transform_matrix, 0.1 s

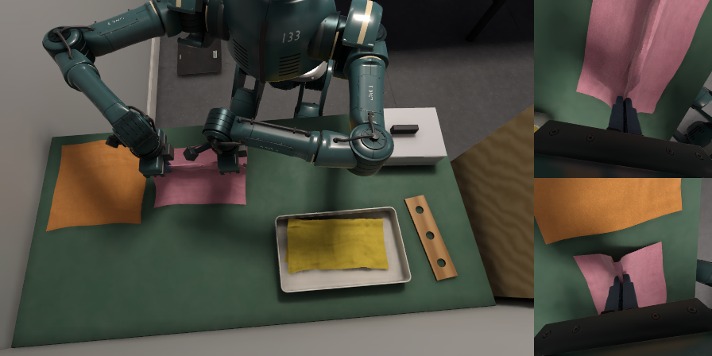R 439 -195 64, -1 -1 -100, -94 -34 1, 3. L 383 -23 63, -1 0 -100, -93 -36 1, 2. Base. Camera 652 161 798, -33 -11 -94, -27 96 -1
right matrix: 0.341 -0.940 -0.008 0.439 -0.940 -0.341 -0.007 -0.195 0.004 0.010 -1.000 0.064; gripper: 0.003
left matrix: 0.365 -0.931 -0.008 0.383 -0.931 -0.365 -0.001 -0.023 -0.002 0.007 -1.000 0.063; gripper: 0.002
base: 0.000 0.000 0.000

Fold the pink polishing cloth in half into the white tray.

right matrix: 0.341 -0.940 -0.002 0.439 -0.940 -0.341 -0.005 -0.195 0.004 0.003 -1.000 0.088; gripper: 0.006
left matrix: 0.366 -0.931 -0.008 0.383 -0.931 -0.366 0.001 -0.023 -0.003 0.007 -1.000 0.088; gripper: 0.004
